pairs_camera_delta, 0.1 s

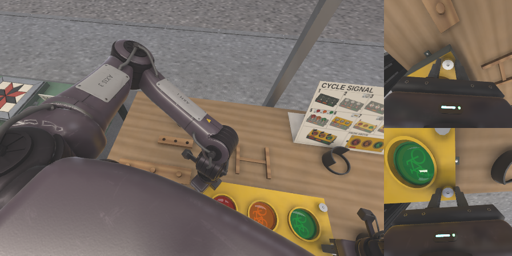R 434 374 513, 0 53 85, 99 12 -8, 34. L 50 205 620, 0 53 85, 70 -60 38, 34. Base. Camera 743, 0 -53 -85

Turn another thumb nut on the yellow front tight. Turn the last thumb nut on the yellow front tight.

R: position x=+0 y=-1 z=+0 rotation rx=-0.1 ry=-13.1 rz=-20.7 grip=-14 | L: position x=+0 y=+0 z=+1 rotation rx=-0.1 ry=-12.8 rz=-20.3 grip=-14 | base forward=+0 left=+0 turn_left=+0.0
